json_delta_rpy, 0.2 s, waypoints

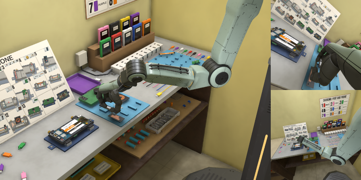R 472 345 54, 3 1 -100, 99 -14 3, 13, tips 22 34 129, 23 77 131, 8 54 76, -13 52 67. Camera -282 1248 874, 48 -70 -52, -82 -57 1

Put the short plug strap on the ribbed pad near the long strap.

{"arm": {"position": {"x": -22.2, "y": -42.3, "z": -1.3}, "rotation": {"roll": -0.3, "pitch": 0.4, "yaw": -0.2}, "grip": 0.00, "thumb": {"thumb_x": 0.0, "thumb_y": 6.5, "thumb_z": -3.0}, "index": {"index_x": 1.1, "index_y": -6.5, "index_z": -3.0}, "middle": {"middle_x": 0.0, "middle_y": 0.1, "middle_z": 0.0}, "ring": {"ring_x": 0.0, "ring_y": 0.1, "ring_z": 0.0}}}
